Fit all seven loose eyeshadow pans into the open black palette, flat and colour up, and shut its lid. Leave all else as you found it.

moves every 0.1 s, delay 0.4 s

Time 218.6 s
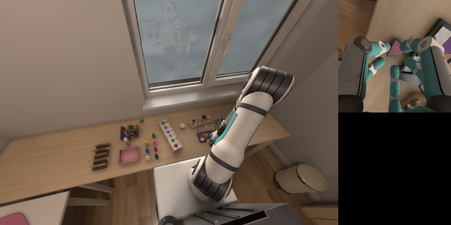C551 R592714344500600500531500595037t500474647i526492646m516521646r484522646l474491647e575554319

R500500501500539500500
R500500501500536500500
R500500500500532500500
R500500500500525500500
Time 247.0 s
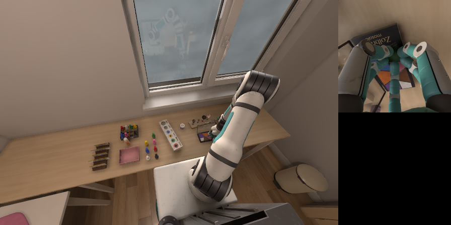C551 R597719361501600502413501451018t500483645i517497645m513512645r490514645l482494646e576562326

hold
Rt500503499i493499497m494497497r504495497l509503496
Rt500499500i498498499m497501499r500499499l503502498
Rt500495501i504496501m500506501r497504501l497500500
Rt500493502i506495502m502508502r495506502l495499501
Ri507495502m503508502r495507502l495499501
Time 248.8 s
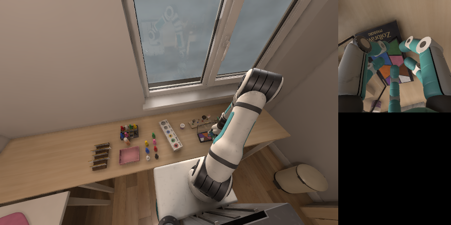C551 R597714361501600502413502451038t500473647i525491646m515522647r484522647l474492647e575559324

R500484499t500490500i510497500m506508500r494508500l491497500
R499480499500501500500t500490500i510497500m507509500r494508500l490497500
R499477499500510500500m505506500
R500476499500521501500
R500475501500529501500t500499500
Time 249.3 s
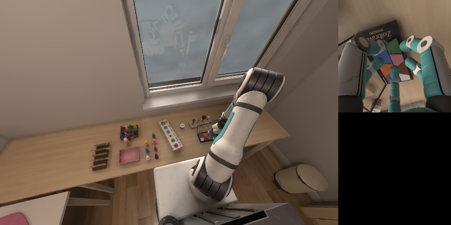C551 R597712361501600502413501451043t500470647i528491646m517524646r483524647l472491646e574557323

R498476502500533501500r499501500
R495478505500536501500
R493481510499538501500
R491485515499539500500
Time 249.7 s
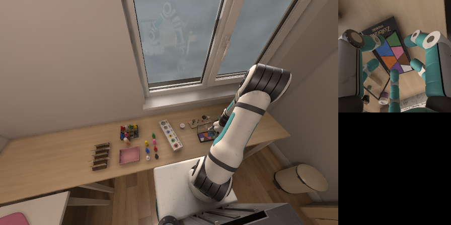C551 R597703361501600502406501465063t500460647i537488646m523532647r477531647l463488646e571551317

R489491517500540500500
R487495518500540501500
R487498519500540501500
R487500520500539501500
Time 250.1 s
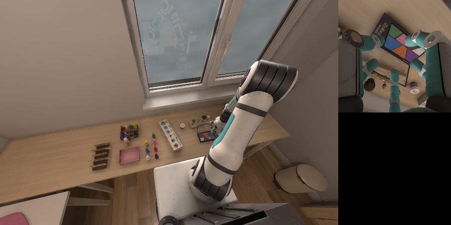C551 R595694363500600501401500516064t500460647i538488646m524532647r477532647l462488647e567547313

R487501519500537500500
R488502518500533500500
R489504516500529501500
R492507511500522501500
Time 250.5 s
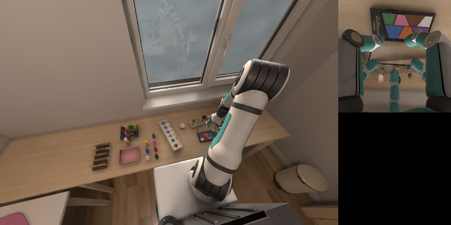C551 R590691371500600500426500568064t500460647i538488646m524532647r476532647l462488647e564547316

R495509507500514500500
R498508502501507500500
R500505500
hold
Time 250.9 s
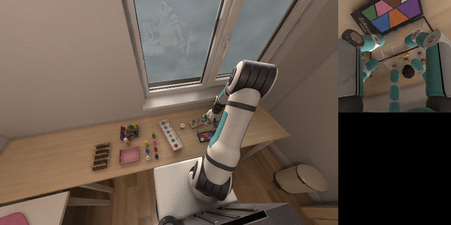C551 R585693379500600500467500595064t500460647i538488646m524532647r476532647l462488647e562550320

R500500499
hold
hold
R500511499
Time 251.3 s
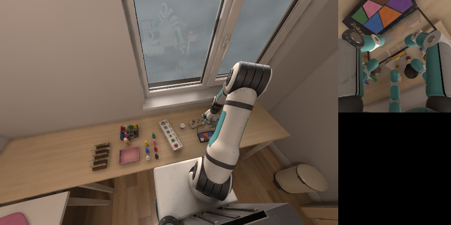C551 R584696381500600500481500598064t500460647i538488646m524532647r476532647l462488647e562552323

R500522499
R501527498
R501524495
R502515489
R502504485
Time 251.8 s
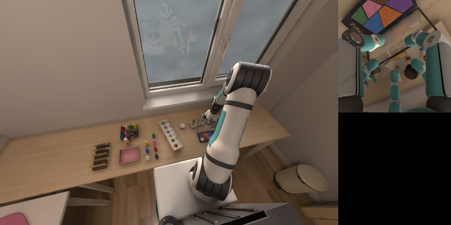C551 R584698381500600500480500598064t500460647i538488646m524532647r476532647l462488647e562553325

R503496485
R502493486t500501500i499500500m499499500r501499500l501500500
R502492485m499499500
R503493484
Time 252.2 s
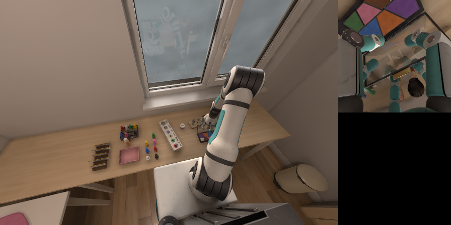C551 R584708379500600500480500598064t500460647i538488646m524532647r476532647l462488647e565559329

R504495483
R503496482t500501500i499500500m499499500r501499500l501500500
R503498482t500504499i496501499m497496499r503496499l504501499
R503500482t500506498i492503497m495493497r505492497l508503497
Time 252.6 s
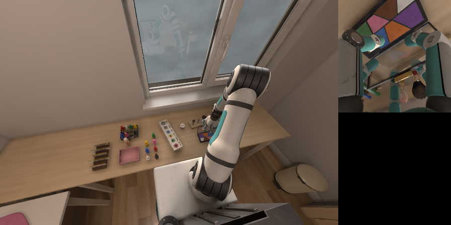C551 R585706373500600501480499598063t500461647i537488646m523532647r477532647l463488646e565556325

R503502482t500507498i490503497m494491497r506491497l510503497
R504504482t500499501i501500501m501501501r499501501l499500501
R504507482
R503508484t500497501m503504502r497504502
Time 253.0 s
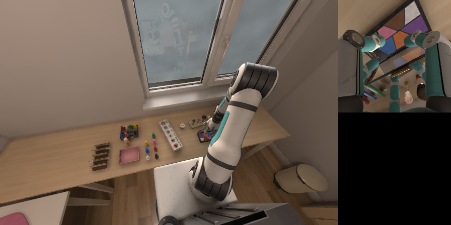C551 R587705366500600501480499598060t500462646i536488646m522531647r478531647l464488646e566553322

R502510485
R502511486
R502513487t500501500i499500500l501500500
R502514489m500499500r500499500
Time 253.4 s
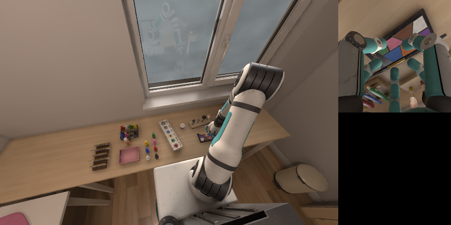C551 R588707359500600501480499598053t500465646i532490646m520528646r480528646l468489646e568552320

R502513492t500502500i497501499m498497499r502496499l503501499
R501511495t500505498i492503497m495493497r506492497l508503497
R500508496t500501500i499500500m499499500r501499500l501500500
R500506497t500499501i502499501m501502501r499502501l498499501
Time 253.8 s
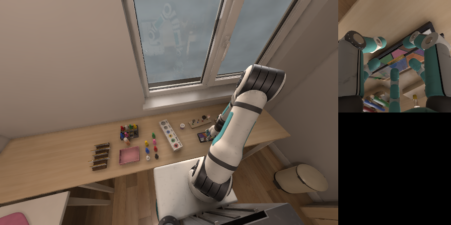C551 R589712354500600500480499598056t500464646i534489646m521529646r479529647l466489646e571554321

R500505498
R500505498r498503501
R500505499
R500505499r498503501
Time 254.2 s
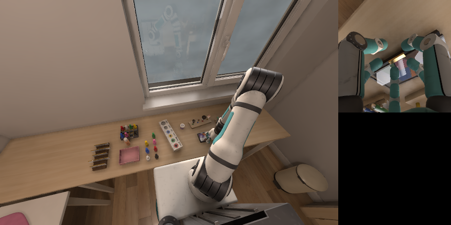C551 R590717351500600500480500598046t500468645i529491645m518525645r482524645l471491645e574558323

R500506499m501502501
R500507499499500500500r497504502
R500508498m501503502r497505502
R500509498m501504503
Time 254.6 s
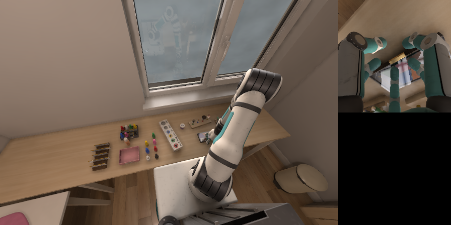C551 R590719351500600501480499598051t500465647i533489646m520527646r481526646l467489646e575559325

Rr496506503
Rm501505504r496507504
Rr495508504
Rm501506504
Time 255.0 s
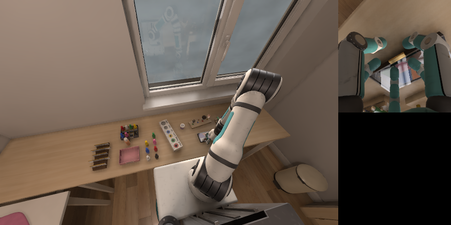C551 R590719351500600502480498598050t500465647i533489646m521526645r481525645l467489646e575559325

R500507498t500498500i502500500m502508504r494510504l498500500
R500497498t500495500i505499500m505512504r491514504l495499500
R500484498t500491499i508497500m508516503r488519503l492498500
R501465496t500489500i510497500m510516501r488518501l490497500
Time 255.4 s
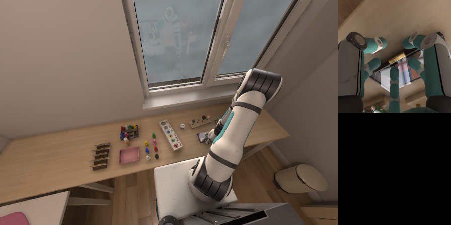C551 R590719352499600502480498598050t500465647i533489646m520526645r481525645l467489646e575559325

R502450490t500489500i511496500m507507498r495507498l489496500
R504446480t500489500i512496500m505504498r497503498l488496500
R505451472t500489500i511496500m505503498r498501498l489496500
R505463470
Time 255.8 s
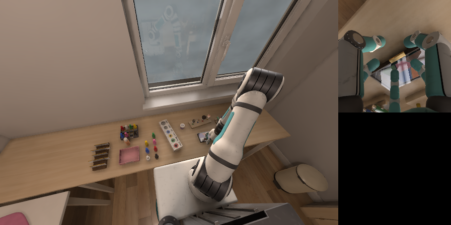C551 R590716350499600501480499598069t500461647i537488646m524536649r474537648l463488646e574557322

R505475473t500496500m502502500
R504484479r499501500
R503490486i501500500
R501495493
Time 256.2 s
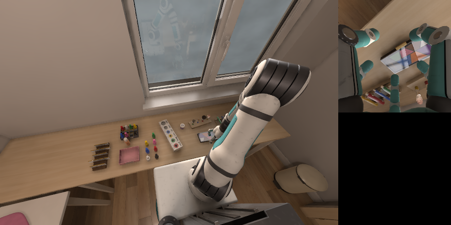C551 R591695343500600501480499598092t500447647i550484646m531544647r468545647l450484647e566542305

hold
hold
hold
hold
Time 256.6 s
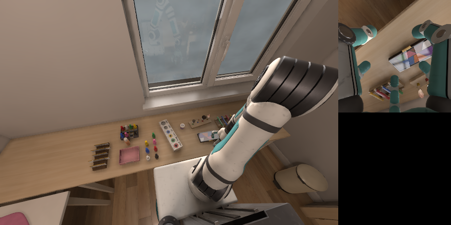C551 R593688334500600500480499598098t500443647i554482646m534546647r466546646l446482646e562537295

hold
R501500500
hold
hold
hold
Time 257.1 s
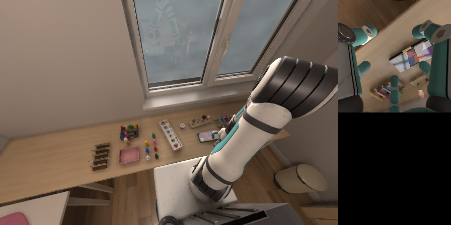C551 R593687334500600500480500598098t500443647i554482646m534546647r466546646l446482646e562536294

hold
hold
hold
hold
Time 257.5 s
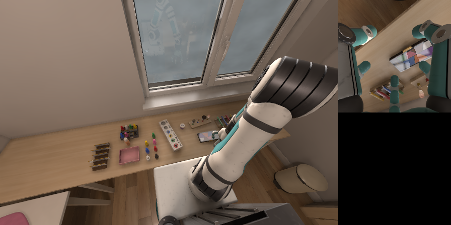C551 R593687334500600500480500598098t500443647i554482646m534546647r466546646l446482646e562536294

hold
hold
hold
hold
